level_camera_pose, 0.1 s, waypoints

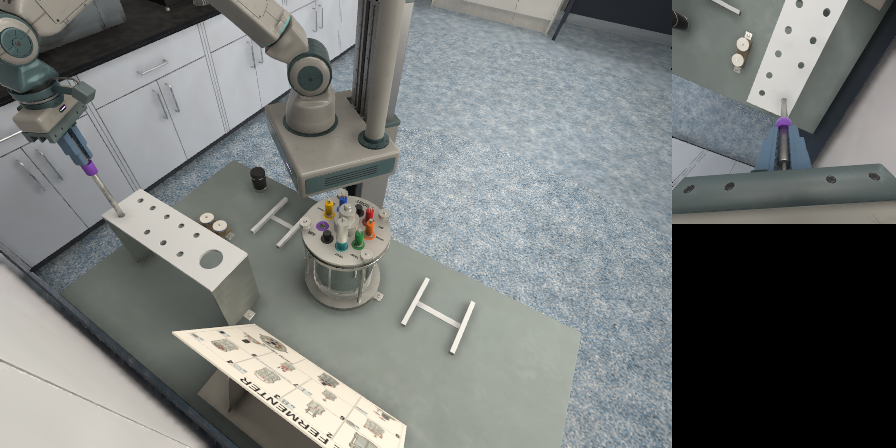R -491 455 538, 0 100 0, -4 0 -100, 11. Base. Camera 840, 2 77 64, 100 -3 0
R377614385500600500496500400011 B500500500

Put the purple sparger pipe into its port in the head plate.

R379597384500600500496500400000
